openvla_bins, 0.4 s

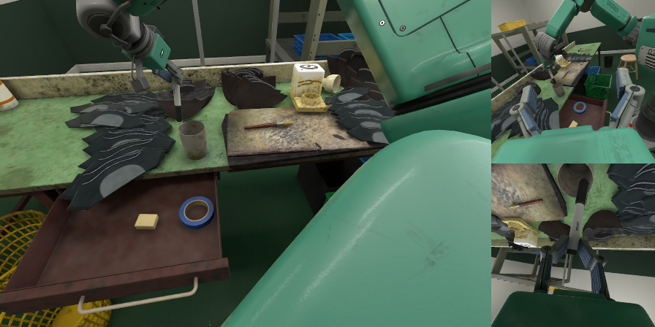R -188 -223 550, 18 14 97, -95 -24 21, 17. L -407 -54 164, 82 -35 46, 57 58 -58, 116. Base. Camera 624, 0 -71 -70

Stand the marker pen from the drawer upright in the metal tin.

143 119 147 132 128 125 1 128 128 128 128 128 128 255 128 128 128
